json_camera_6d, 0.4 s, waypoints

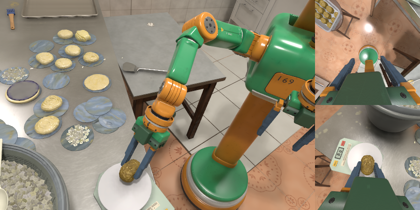R -67 163 565, -44 84 33, -74 -54 40, 37. L 312 86 562, -12 67 73, -88 -41 23, 80. Camera 1394, 12 -67 -73
{"right": {"position": [-0.067, 0.163, 0.565], "rotation": [-0.512, 0.074, -0.856, -0.741, -0.543, 0.396], "gripper": 0.037}, "left": {"position": [0.312, 0.086, 0.562], "rotation": [-0.454, 0.620, -0.640, -0.883, -0.407, 0.232], "gripper": 0.080}}

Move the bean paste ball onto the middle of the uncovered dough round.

{"right": {"position": [-0.068, 0.162, 0.565], "rotation": [-0.511, 0.075, -0.856, -0.740, -0.545, 0.394], "gripper": 0.036}, "left": {"position": [0.312, 0.087, 0.562], "rotation": [-0.454, 0.620, -0.641, -0.883, -0.407, 0.231], "gripper": 0.080}}
